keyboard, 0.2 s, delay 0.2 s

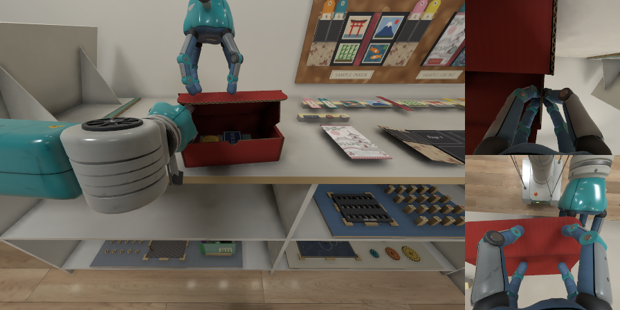R -36 80 311, 2 97 -25, -74 18 64, 79, tips 0 -46 124, 46 0 123, 0 47 123, -46 0 123. L -108 147 315, -4 25 97, -67 71 -21, 1, tips 0 6 122, 7 0 122, 0 -8 123, -7 0 122. Base. Head 0 38. Camera 1056, 0 62 79, 100 0 0

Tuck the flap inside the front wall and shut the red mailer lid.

R> d2 f5 w1 i1 q1 x1 L> x1 thumb 0 0 1 index 2 1 2 middle 1 -1 1 ring -1 1 2
